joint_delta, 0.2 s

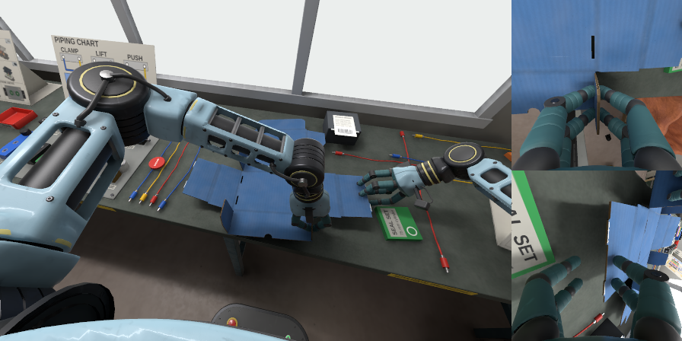R joints 61 56 -74 73 121 -73 -89, 513 -249 57, -4 67 -74, -4 74 67, 43, tips 19 -29 131, 19 30 131, -19 29 131, -19 -29 131. L joints 97 12 -109 104 -88 57 4, 373 -81 91, 1 -25 -97, 5 -97 25, 0, tips 19 6 130, 19 -7 130, -19 -7 130, -19 6 130. Torso joints 664. Base. Head 11 52. Camera 128 13 578, 61 12 -79, 20 -98 0

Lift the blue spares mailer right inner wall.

R496485498535482530541501t500499500i500500500m500500500r500499499 L503501504500506504498500t500479488i500530479m500529480r500470478 B500500500
